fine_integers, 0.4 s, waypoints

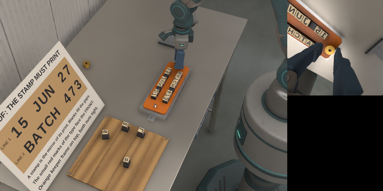R 414 -213 62, 0 0 -100, 5 -100 0, 36. Base. Camera 446 913 1129, 6 -65 -76, -100 -10 0
41422,-21308,6170,-31383,-843,-72,3604,0,0,0

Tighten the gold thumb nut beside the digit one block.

42787,-20588,6137,-27953,-14383,17,3514,58,33,1
